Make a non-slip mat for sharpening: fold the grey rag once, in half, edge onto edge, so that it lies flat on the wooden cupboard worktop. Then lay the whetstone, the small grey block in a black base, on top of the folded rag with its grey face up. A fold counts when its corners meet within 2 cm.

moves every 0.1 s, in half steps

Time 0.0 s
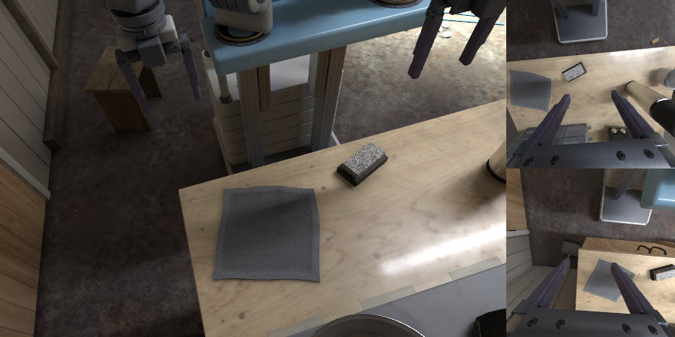C555 R456603356500600500596500528080e483500411 L567592356500600500596500528080e573502424

R500500500500500500460 L500500500500500500460
R503504497500496500460 L492506498502496501460
R511510493500488500460 L481514494504488501460
R518520489500478500480 L463524490508476502486
R524530485500468500500 L448534485511466504500
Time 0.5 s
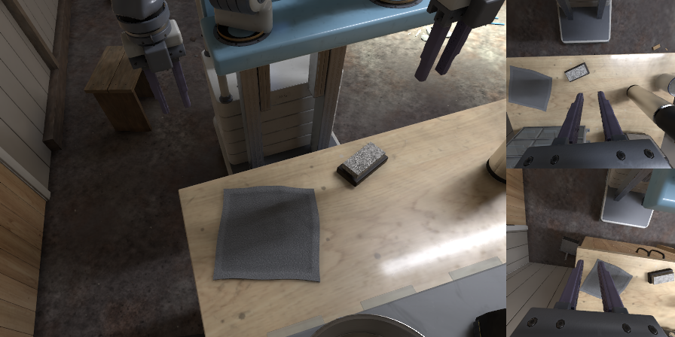C555 R458605354500600500593500536027e482500410 L563595355499600503593500536027e572502421

R528536480500462500500 L439542482513462506500
R530538478500458500500 L435546481512460508500
R530538478500458500500 L433546480512458508500
R530538480500458500500 L433544480512458508500
R530538480500460500500 L431546480511458510500
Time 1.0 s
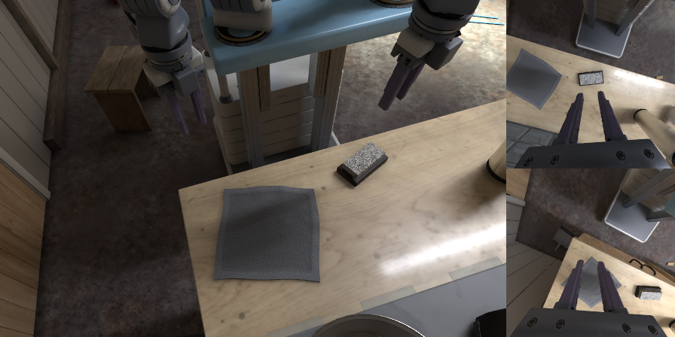C555 R464614350500600501578500563027e481501403 L549605350491599511578499563027e568507408

R530540480498460499500 L431546480509458511500
R530540480498460499500 L433546478509458511500
R527542481500458500500 L433546478509458511500
R527542481500458500500 L433546478508458513500
R525542483500458500500 L433548478508458513500
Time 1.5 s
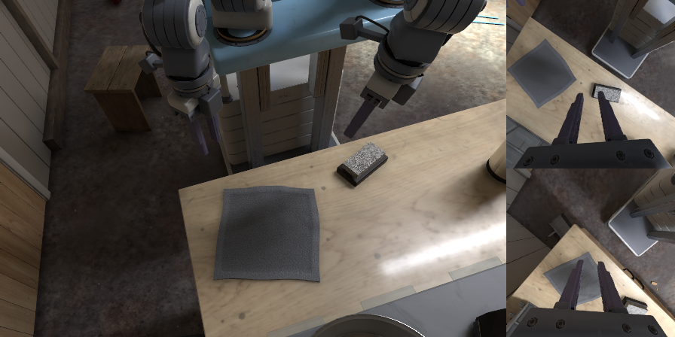C555 R470623345499600500555500584027e481503393 L534615346479597514554500584027e563514398

R525542483500460500500 L435552479506458514500
R524544485501460498500 L440554478506458514500
R522546484499458497500 L442556479504458514500
R519546485498458499500 L444558480504458514500
R519546487498460499500 L447562481504458514500
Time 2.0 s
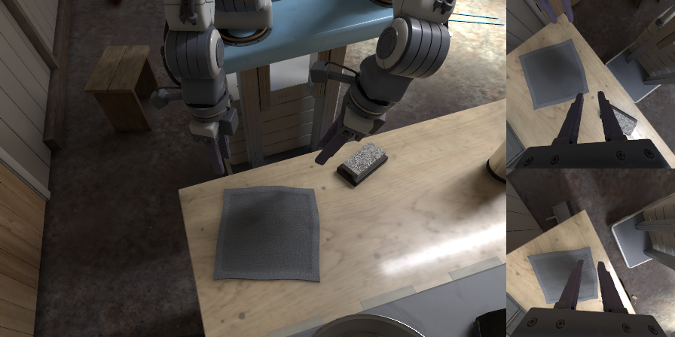C555 R475633342500600500526500597027e481507383 L520628341465593509524500597027e559520390

R519548487500460500500 L454566481503458516500
R516548488500466500500 L463568484500464513500
R511550491500474500500 L470568488499478508500
R508544494500484500500 L479558493499490504500
R506536496 L487544496
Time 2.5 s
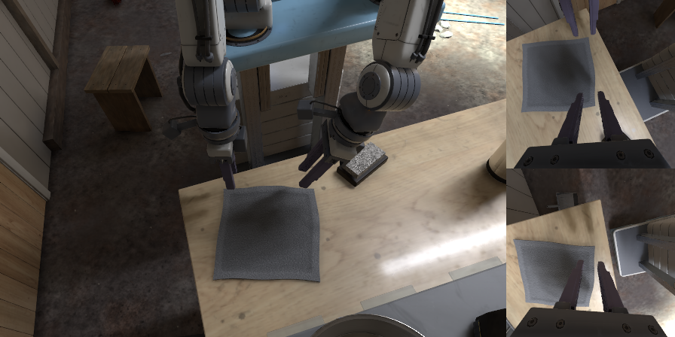C555 R478643340500600500505500600027e481513373 L513642338458591502505500600027e555528383

R505522497 L494526498
L498512499
hold
hold
R499504502 L500504500
R499526502 L500526500
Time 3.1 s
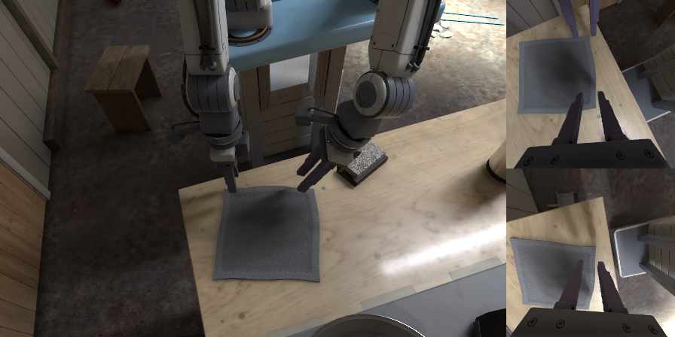C555 R479645340500600500504500600027e481515370 L513644338458591502505500600027e554530382

R499550502 L500548500
R500556500 L499556502
R500548500 L499548502
R500532500 L499532502
R500520500 L500520500
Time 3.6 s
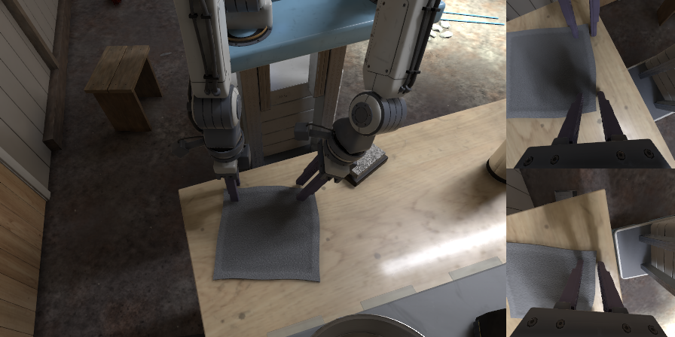C555 R479655340500600500505500600027e481521362 L513654338458591502505500600027e553536377

L500510500500498500500
R500506500
hold
hold
R500504500500500500494 L502506501500500500494
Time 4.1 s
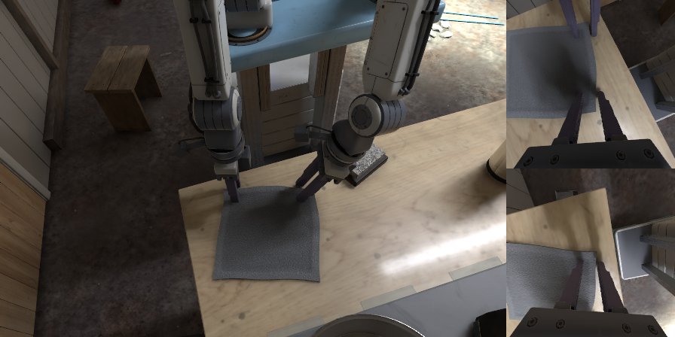C555 R479656340500600500505500600027e481522361 L513655338458591501504500600027e553537377

hold
R500504500502500501494 L501506503503500499494
L501506503503500499500
R499502502502500501494 L501506504503500499495
hold
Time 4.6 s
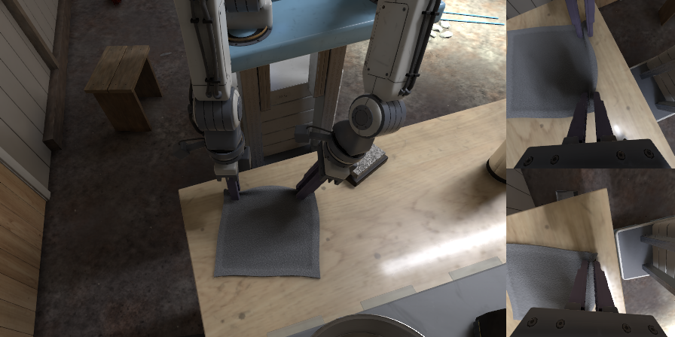C555 R479655339500600499505501600011e481522361 L513655338457591501504501600011e553537377

R501504504503500499497 L501506504503500499497
hold
R499504504500500500497 L501506504502502501497
hold
hold
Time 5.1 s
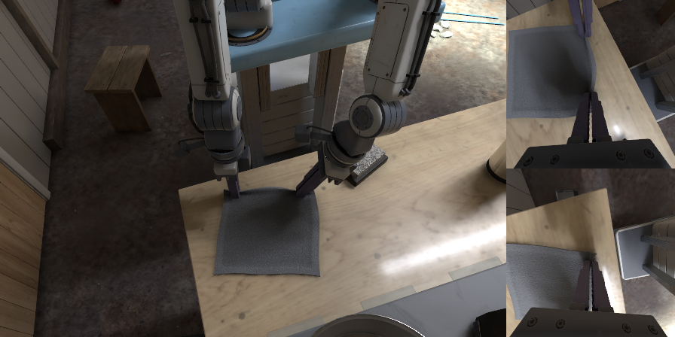C555 R478656339500600499505501600004e481522361 L513655338457590502505500600003e553537377

L501506503501500498500
hold
R501502503503500499504 L501506504501500498504
hold
hold
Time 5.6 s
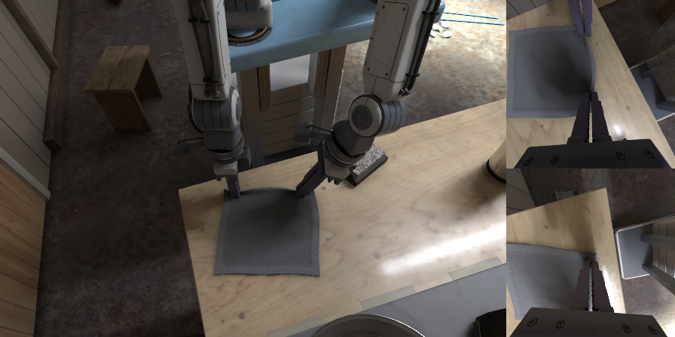C555 R479655339500600499505501600004e480522361 L513655338458591501505501600003e553537377

hold
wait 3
R499476496 L499480496503500499500
R499450485502498501500 L501454485504500499500
R499424464 L499426464
R499418445 L499418445
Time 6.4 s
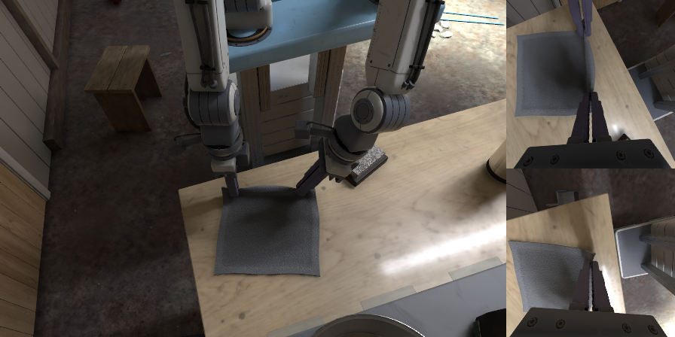C555 R478649337500600500504500600004e481517366 L513648336458591503505499600003e554534379

R498428422 L496428421
R495446406 L497448406
R495476393 L497478394
R495506391 L497506392
R497534398 L495534398
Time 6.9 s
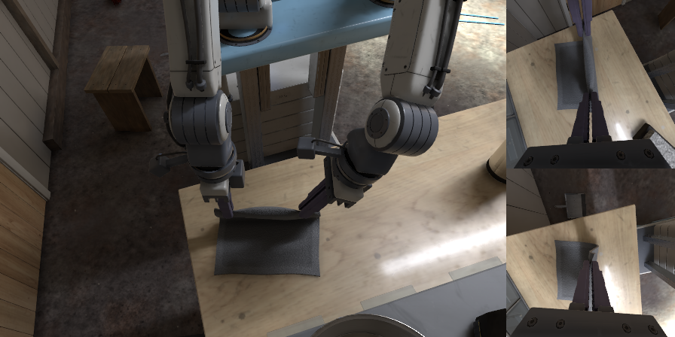C555 R477639317500600501504499600004e481519364 L512639316458591503505499600003e555542373

R497554411 L495554410
R498564430 L498564430
R498564449499500502540 L498564449498498499540
R499548470497500501540 L499546470498498499540
R501528485498500499539 L499526485497500501531
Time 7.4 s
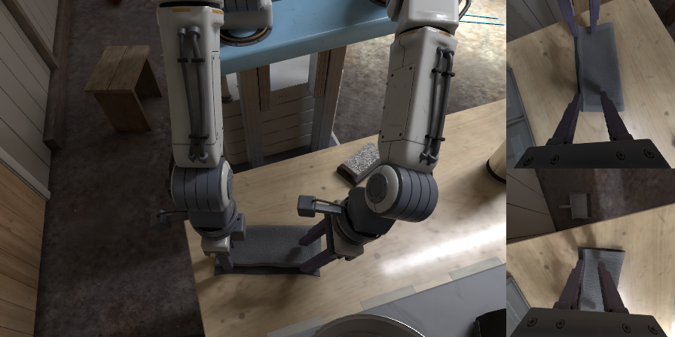C555 R477651302500600501504499600043e481533351 L511651301458591503504498600043e555565365

R499510496 L499510496
R498504499500500500500
L500502500500500500500
L500500500
hold
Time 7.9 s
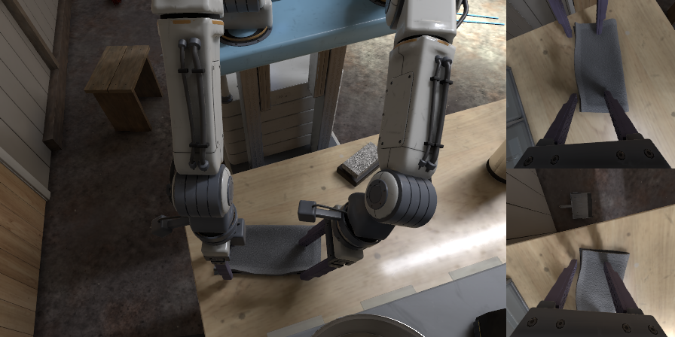C555 R477653302500600501504499600052e481534350 L511652300458591503505499600052e555566364

hold
hold
R500476500 L500476500500500500528
R494452498 L503450503500498500500
R481422500 L515424518501488498500
R463406505 L529414539501476496500
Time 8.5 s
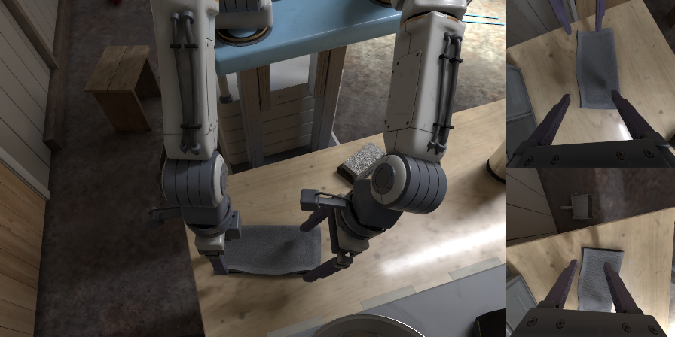C555 R475644301500600501504499600052e480530353 L513644302458591501501499600080e555560366

R442404511 L547426563499466496500
R423414517 L559448584499464496500
R407428520 L567474597499464496500
R400438524 L569488604502464494500
R395444525 L570496607504462495500
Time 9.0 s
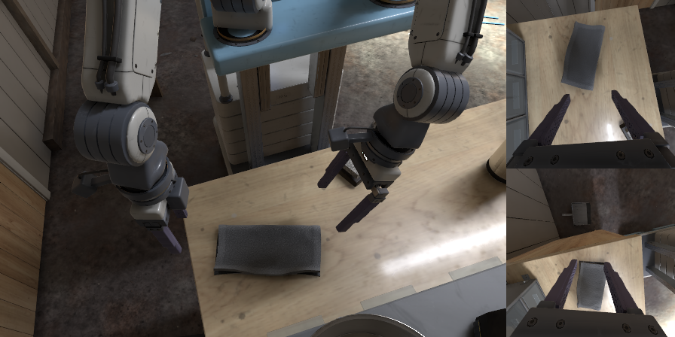C555 R457626305500600500504500600052e473521363 L526634320462592489473500596080e561530380

R397448526 L570498607504462495500
R414456520 L570498607504462495500
R434466516 L571500605504464495500
R461480510 L571508605504464495500
L567520599504466495500
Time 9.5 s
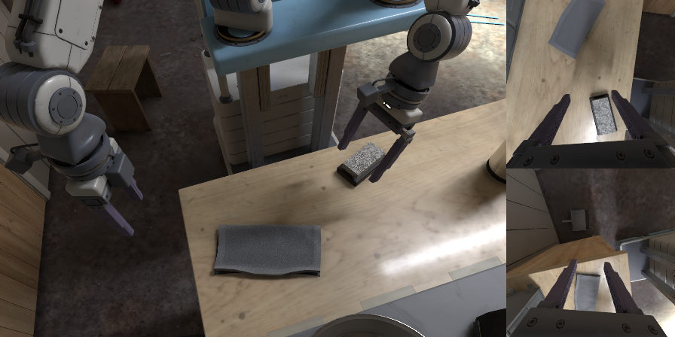C555 R441619309500600501504499600052e466519368 L541635343469593481447500585080e567515395

L554536581504474495500
L538548559503484497500
L523546533501492498500
L512536516501496498500
R500500500 L504520506
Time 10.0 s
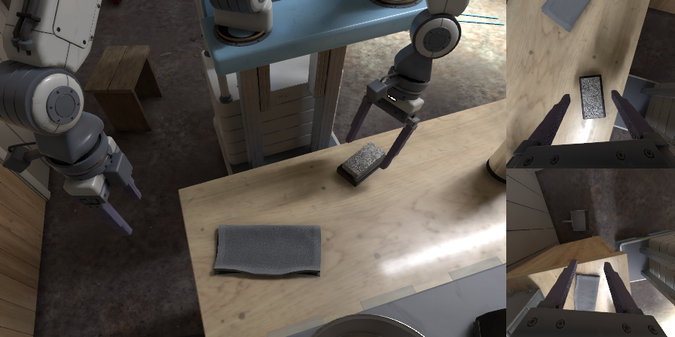C555 R441618309500600501504499600052e466519368 L548643353473594479439500579080e569515395

hold
hold
hold
L499522502
L503542505500502500500
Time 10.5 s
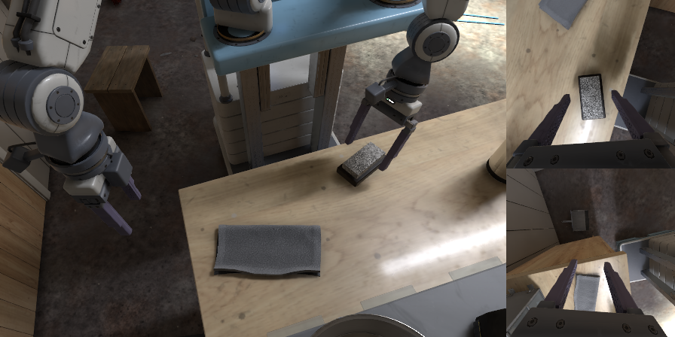C555 R441618309500600501504499600052e466519368 L548645353473594479439500579080e568516393

L503552505
L503546503
L502534501
L500524500
L500514500
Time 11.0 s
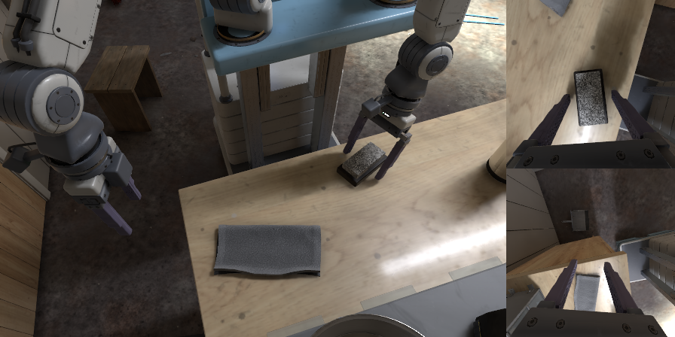C555 R441618309500600501504499600052e466519368 L548654354473594480439500579080e568523386

hold
hold
hold
L500500500500500500460
L500500500500500500460
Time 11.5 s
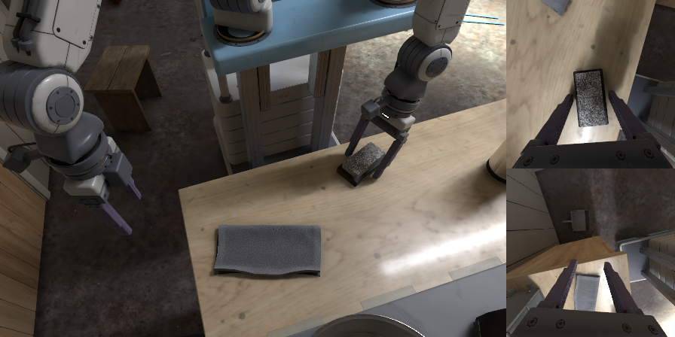C555 R441619309500600501504499600052e466519368 L548654354473594479439500580056e567523385

L500500500500500500460
L500500500500500500490
L500496500500500500490
L496480499500502500490
L491460495499504502500
L480444485499510502500
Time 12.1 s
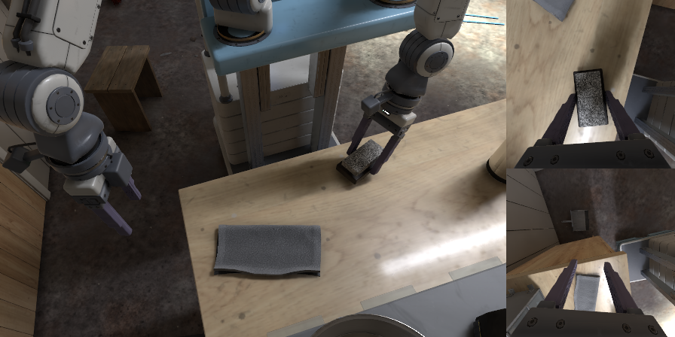C555 R441618309500600501504499600052e466519368 L547650353472594480441500580056e567521387

L469440473500516500500
L462440467500520500500
L448452454500524500500
L428466437500530500500
L412482421501534498500
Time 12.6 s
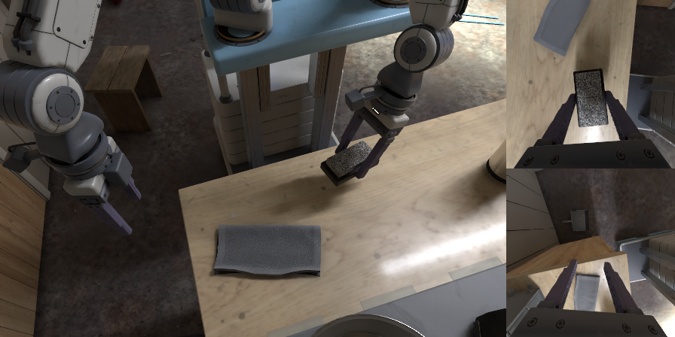C555 R441618309500600501504499600052e466519368 L535640343469594485456500590056e564518392

L404490414501534498500
L402494414500534500500
L400496413499536502500
L400496413497536501500
L401498411497536501500
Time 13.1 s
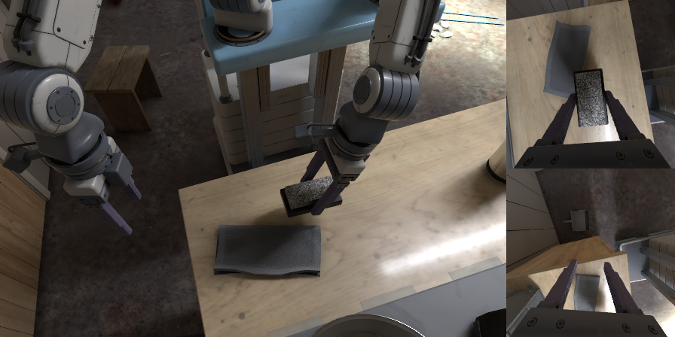C555 R441619309500600501504499600052e466519368 L514639324467594495482499598056e554530382

L404504414497534501500
L407516417499532502500
L422530430497528501500
L443542448497520501500
L465548466
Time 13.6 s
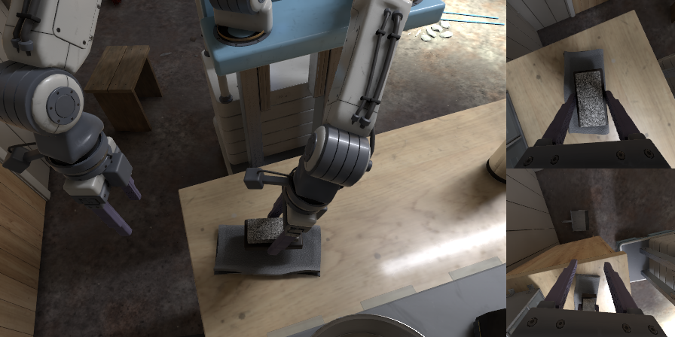C555 R441619309500600501504499600052e466519368 L497646309466594502503499600056e545555371

L481544479
L489536490
L493526496
L497516497
L499506497500502500500
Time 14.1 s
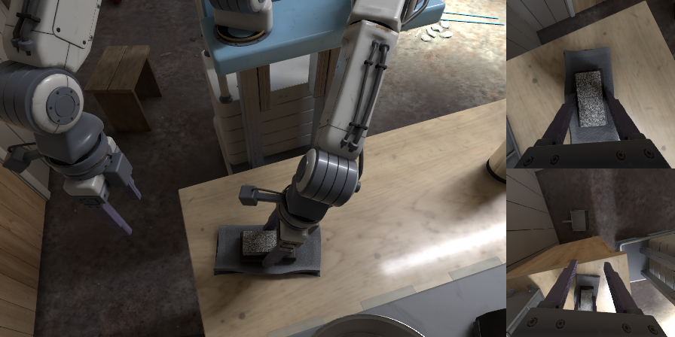C555 R441618309500600501504499600052e466519368 L494652307466594501504500600056e543564369

hold
hold
L502502501
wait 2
L500502500500500500516
L500498500
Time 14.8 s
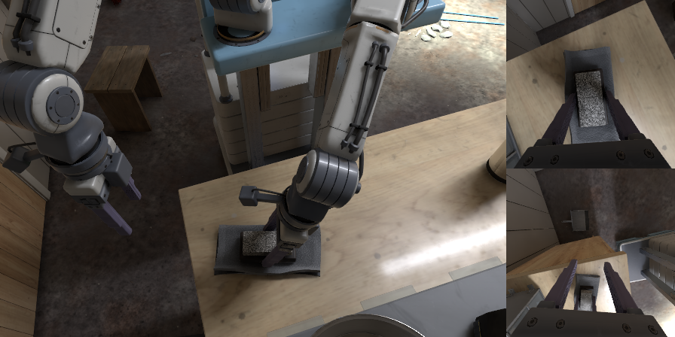C555 R441619309500600501504499600052e466519368 L495652307466594502505500600064e543565369

L500486500499500497500
L502468501500500494500
L504440501500500487500
L506416502500500481500
L513400513499500477500
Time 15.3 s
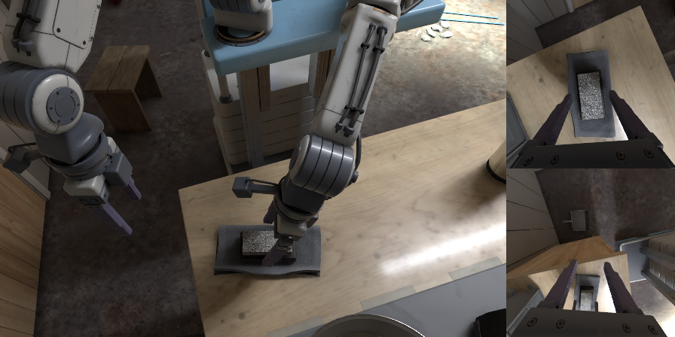C555 R441619309500600501504499600052e466519368 L495646307470595502505500600072e542561370

L523398526499500477500
L535408543499500477500
L544418558499500477500
L551430569500500475500
L552436572499500477500
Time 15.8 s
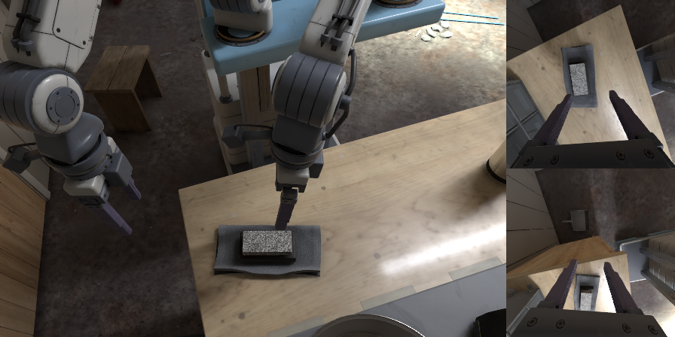C555 R441619309500600501504499600052e466519368 L503624317489599500504500600072e542541379

L547448563500500479500
L537460548501500484500
L522478530
hold
hold
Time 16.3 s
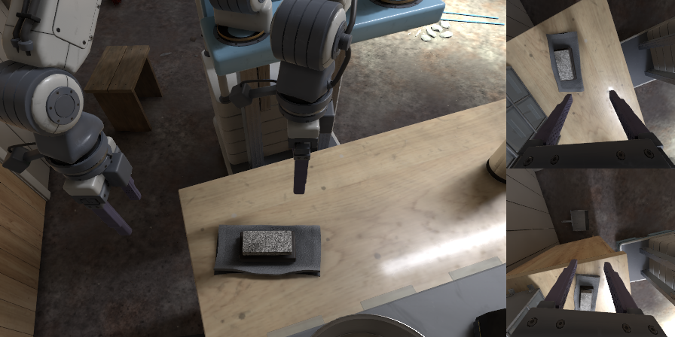C555 R441619309500600501504499600052e466519368 L510616326500600500504500600072e544530387

hold
L500500500
hold
hold
hold
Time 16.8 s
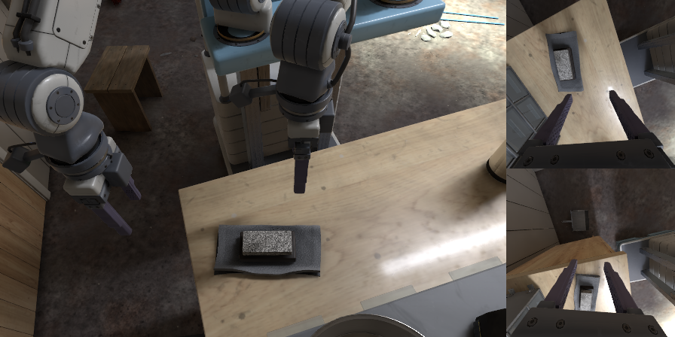C555 R441619309500600501504499600052e466519368 L510616326500600500504500600072e544530387

hold
hold
hold
hold
hold
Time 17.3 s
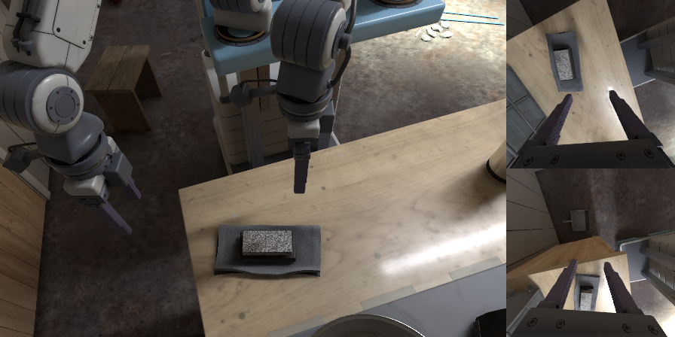C555 R441619309500600501504499600052e466519368 L510616326500600500504500600072e544530387

done
